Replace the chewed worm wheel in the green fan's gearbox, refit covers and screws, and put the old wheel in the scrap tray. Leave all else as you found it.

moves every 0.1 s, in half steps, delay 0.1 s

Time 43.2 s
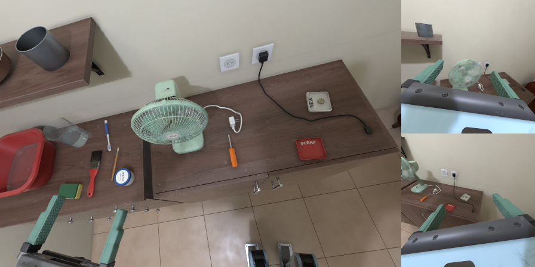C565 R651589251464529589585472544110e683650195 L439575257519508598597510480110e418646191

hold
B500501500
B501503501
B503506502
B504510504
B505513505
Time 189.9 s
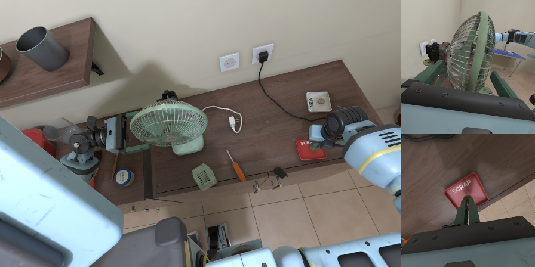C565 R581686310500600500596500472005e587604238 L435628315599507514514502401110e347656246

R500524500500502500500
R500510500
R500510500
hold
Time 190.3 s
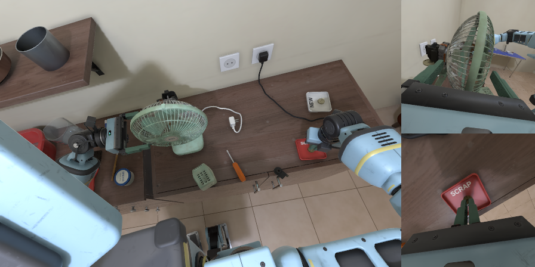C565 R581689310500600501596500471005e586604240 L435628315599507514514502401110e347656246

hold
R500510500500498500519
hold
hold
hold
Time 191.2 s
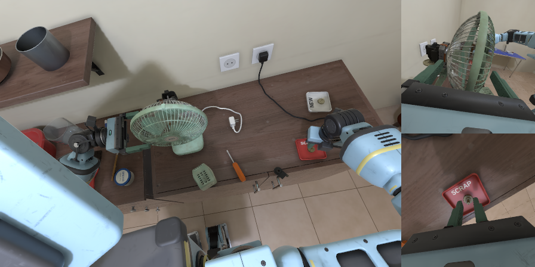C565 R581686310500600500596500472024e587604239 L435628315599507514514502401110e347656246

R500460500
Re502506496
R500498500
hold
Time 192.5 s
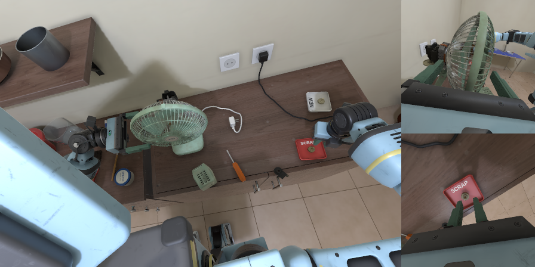C565 R584679310500600500596500472024e590604236 L435627315599507514514502401110e348656245

L476500496 B499488501
L476498496 B499486501
L474500496 B498485500
L472500496 B498485500
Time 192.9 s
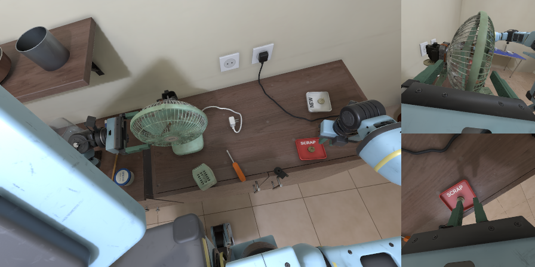C565 R589679311500600500596500473024e596604238 L435628315599507514514502401110e351656244

L470500494 B499485500
L468500494 B499484500
L470502496 B498484500
L472500496 B498484501
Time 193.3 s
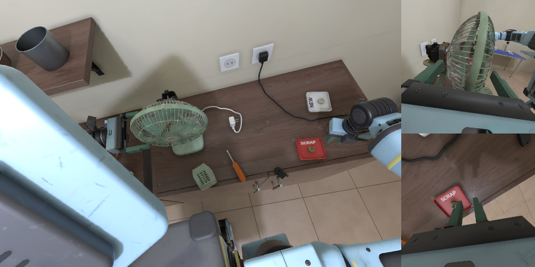C565 R596679312500600500596500473024e602604239 L435628315599507514514502401110e354655243

L472500494 B498485501
L472500496 B499485500
L472500496 B499486500
L474500496 B499487500
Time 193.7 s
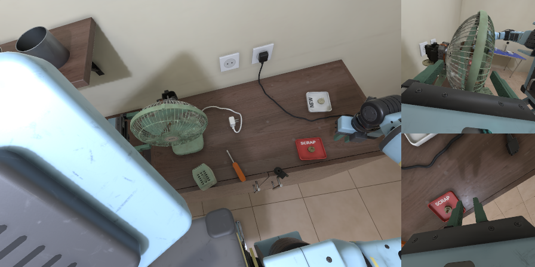C565 R603679314500600500596500473024e609604240 L436628315599507514514502401110e358655241

L478500496 B499488500
L480500496 B499489500
L482500498 B499490501
L484500498 B499492501
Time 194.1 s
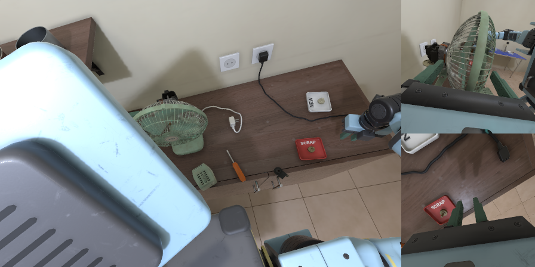C565 R608679315500600500596500473024e615604241 L436628315599507514514502401110e361655240

L488500498 B499494500
L490500498 B499495500
L494500498
B500499500
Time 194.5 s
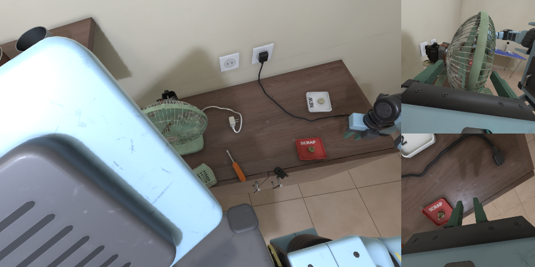C565 R611679315500600500596500473024e617604241 L436628315599507514514502401110e363654239

hold
hold
hold
L500500500
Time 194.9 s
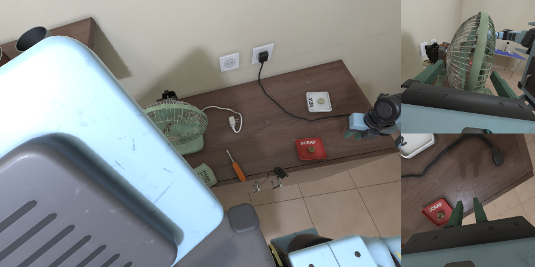C565 R611679315500600500596500473024e618604241 L436628315599507514514502401110e363654239

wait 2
R495498544500514500500
R487496590500528500500
R483494608500532500500
R485494606500532498500
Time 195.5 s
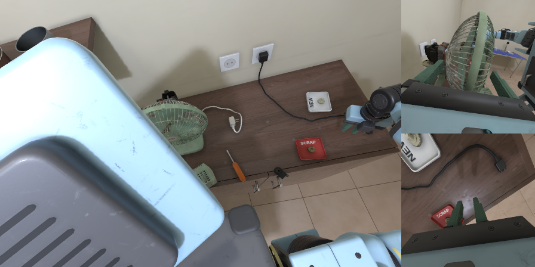C565 R610679325500600500593500463024e616604251 L436627315599507514514502401110e363654239

R485494602500532498500
R485494602500532500500
R485496602500532500500e437504597
R485498598502530498500e429504597
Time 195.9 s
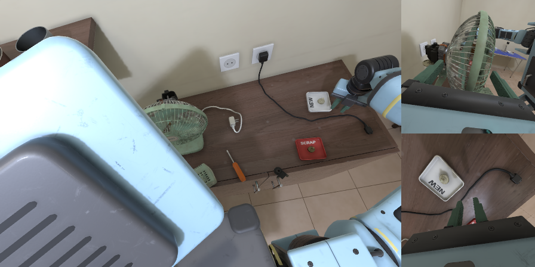C565 R607677348500600500581500441024e606605273 L436628315599507514514502401110e363654239

R491514574502522498500
R495534542502514498500
R500530518
hold
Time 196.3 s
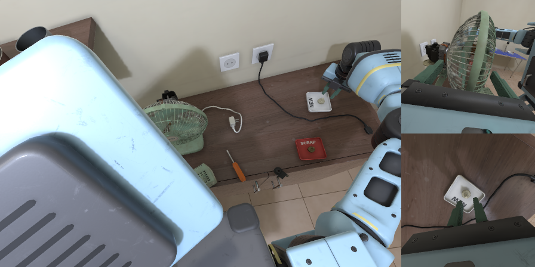C565 R604681364500600500569500428024e593608290 L436628315599507514514502401110e363654239

R500500500500500500500
hold
R500500500
R502502500500502500494
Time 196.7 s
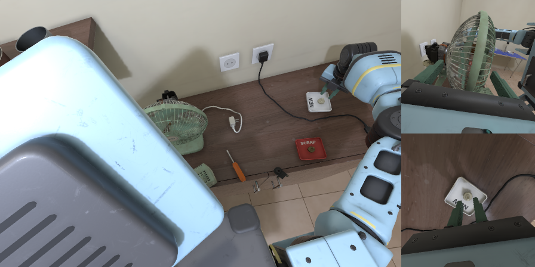C565 R604682365500600500569500428024e591609291 L436628315599507514514502401110e363654239

R500508500500520500500
R498514502500542500495
R498520502500546500500
R498522500500540500500
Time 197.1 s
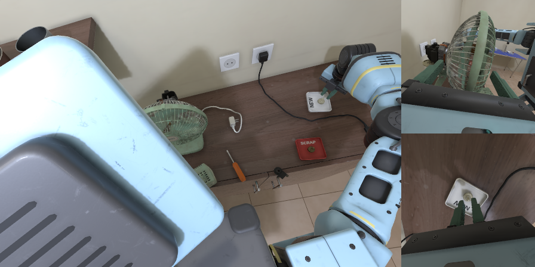C565 R604683365500600500557500418016e591610292 L436628315599507514514502401110e363654239

R498522500500524500500
R498522500
R500516500500502500500
hold
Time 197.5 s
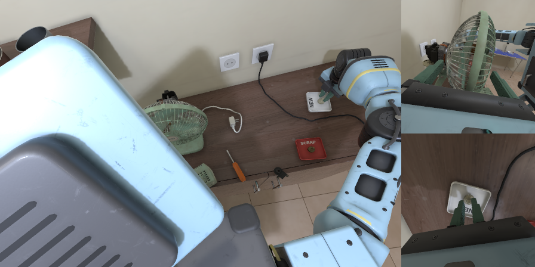C565 R604688365500600500540500408016e589613292 L436628315599507514514502401110e363654239

hold
hold
R500500500500500500494
hold
R498498498500500500496
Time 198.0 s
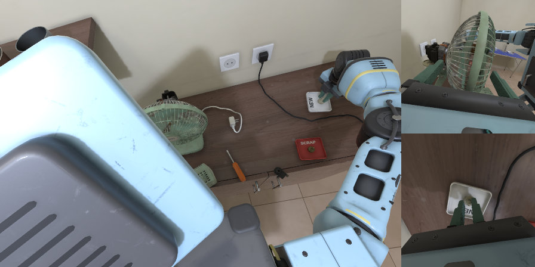C565 R604689365500600500539500408012e589613293 L436628315599507514514502401110e363654239

R498498498500500500497
R500500500500500500497
hold
R500500500
